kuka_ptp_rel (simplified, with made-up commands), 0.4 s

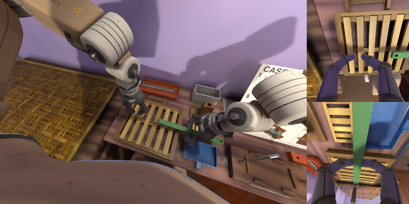R joints 117 16 -121 134 -40 -12 23, 283 -71 61, 10 35 -93, -99 5 -8, 12, tips 0 -15 129, 0 13 130. L joints 121 18 -114 128 -62 12 -76, 302 156 87, 1 -1 -100, -6 -100 1, 15, tips 0 16 146, 0 -15 147. Torso joints 418. Base. Head 16 55. Camera 99 20 496, 55 16 -82, 27 -96 0

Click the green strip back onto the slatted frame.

R: PTP_REL {A1 -3.91, A2 -17.40, A3 4.53, A4 -15.44, A5 -1.51, A6 2.83, A7 6.02}
R: GRIP(0.0)
L: PTP_REL {A1 0.49, A2 1.70, A3 -0.44, A4 0.21, A5 -0.34, A6 0.53, A7 -1.57}
L: GRIP(15.3)
